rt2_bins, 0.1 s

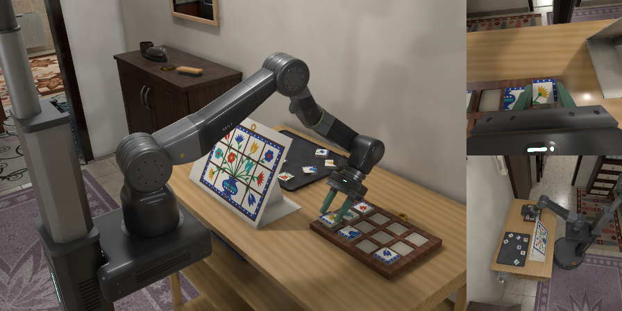R 551 -195 60, -66 0 -75, 0 100 0, 49. Base. Camera -317 -1002 854, 49 75 -45, 82 -57 -6

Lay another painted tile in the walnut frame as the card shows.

0 131 126 126 127 129 126 165 128 128 128
